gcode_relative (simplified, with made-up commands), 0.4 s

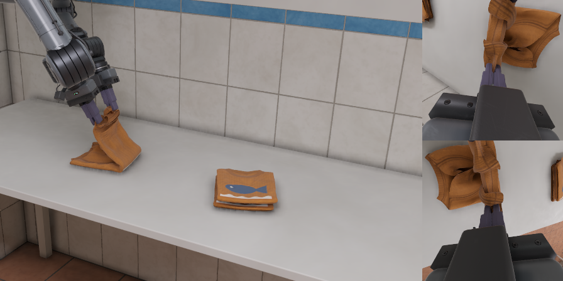R 198 -17 968, 43 7 -90, 90 -16 42, 5. L 220 107 970, 38 -21 -90, -90 16 -41, 5. Base. Camera 652 -1584 1552, -5 93 -37, 100 7 4

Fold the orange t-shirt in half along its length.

T1 G91 G1 X-43.1 Y6.4 Z-24.2 A-0.9 B-3.6 C-0.2 S0.0
T2 G91 G1 X-43.5 Y8.8 Z-22.4 A-0.6 B-3.8 C-0.1 S0.0
